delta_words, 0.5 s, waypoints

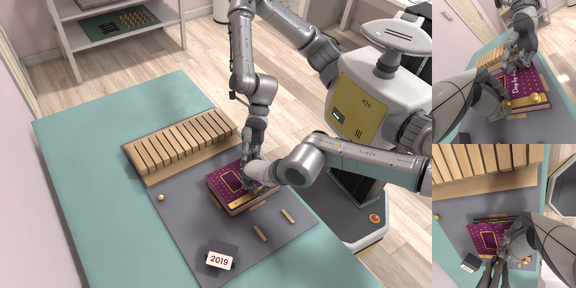R 90 768 617, -22 19 -96, 5 98 18, 0, tips 17 39 134, 17 63 135, 6 47 80, -11 43 71. L 120 784 528, 0 100 -1, 79 0 -61, 8, tips 16 -36 134, 26 -60 135, 7 -62 135, -11 -47 60. Base. Camera 853, 0 75 67, 100 -1 0

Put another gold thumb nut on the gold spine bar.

R left 1 down 3 tipnear 1 open 1t500500500i500500500m500503502r500500500 L right 2 down 1 cw 58 tipright 1 close 8t496490497i499504499m500507497r500501500 B500500500
